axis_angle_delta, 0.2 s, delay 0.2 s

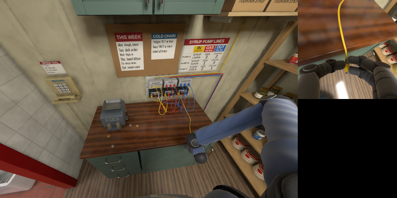R 453 -435 879, 50 -35 -79, -40 -91 14, 5, tips 0 -16 158, 15 9 160, -15 14 160. Base. Camera 139 -20 1726, 75 -10 -65, -13 -99 0

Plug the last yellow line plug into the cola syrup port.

position: 0.3 0.4 0.9; rotation: 0.86 0.48 0.19 0.4; gripper: 0.0; thumb: 0.0 1.8 -1.1; index: 0.0 -1.6 -0.9; middle: 0.0 -1.6 -0.9
base: 0.0 0.0 0.0
